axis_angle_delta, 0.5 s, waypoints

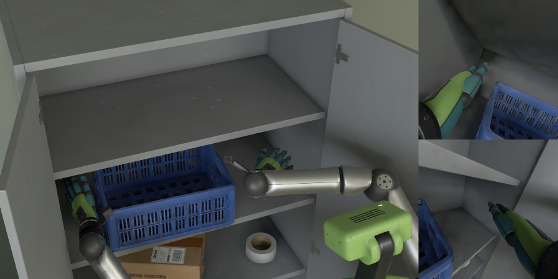R 555 156 196, 53 5 -85, 62 -70 35, 30, tips 55 104 74, 27 144 97, 4 153 102, -18 145 97, -39 121 88. L 582 647 159, 86 -42 -29, -51 -74 -43, 30, tips 56 -104 75, 27 -143 97, 4 -153 102, -17 -145 97, -40 -123 85. Camera -862 481 1357, 81 -10 -58, -12 -99 0

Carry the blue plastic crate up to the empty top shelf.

right position: 7.3 0.0 -6.9; rotation: 0.44 -0.45 -0.78 9.4; gripper: 3.0; index: 0.0 -0.1 0.1; middle: 0.0 -0.1 0.0; ring: 0.0 -0.1 0.0; little: 0.0 0.2 -0.2
left position: -0.2 -0.5 -1.5; rotation: -0.95 -0.29 -0.11 12.6; thumb: 0.0 0.0 0.0; index: 0.0 0.0 0.0; ring: 0.0 0.0 0.0; little: 0.0 0.1 0.0
